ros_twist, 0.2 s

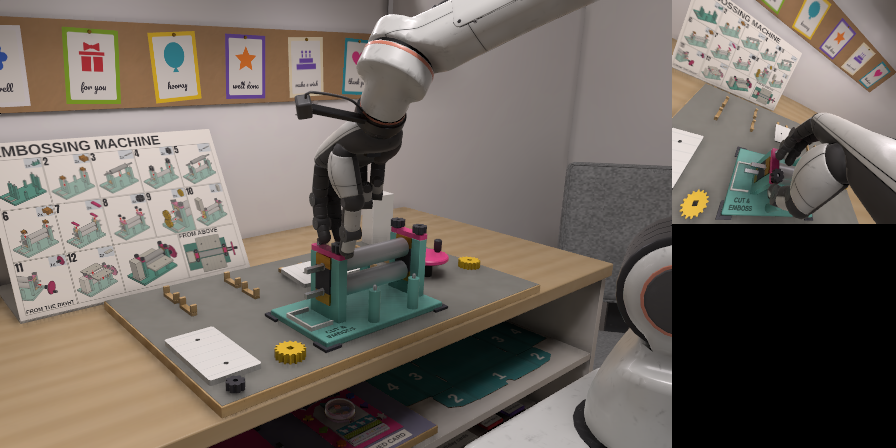R 496 92 158, 2 -1 -100, 94 -34 2, 44, tips 21 34 176, 34 98 178, 9 100 178, -14 57 94, -30 55 85. Base. Camera -160 634 415, 75 -61 -27, -63 -78 2

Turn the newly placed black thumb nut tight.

twist: {linear: {x: 0.014, y: -0.004, z: -0.001}, angular: {x: 0.00, y: 0.00, z: 0.00}}
gripper: {position: 0.044}
thumb: {thumb_x: 0.000, thumb_y: 0.000, thumb_z: 0.000}
index: {index_x: 0.000, index_y: 0.005, index_z: -0.001}
middle: {middle_x: 0.000, middle_y: 0.000, middle_z: 0.000}
ring: {ring_x: 0.000, ring_y: 0.000, ring_z: 0.000}
little: {little_x: 0.000, little_y: 0.000, little_z: 0.000}
cmd_vel: {linear: {x: 0.000, y: 0.000}, angular: {z: 0.00}}
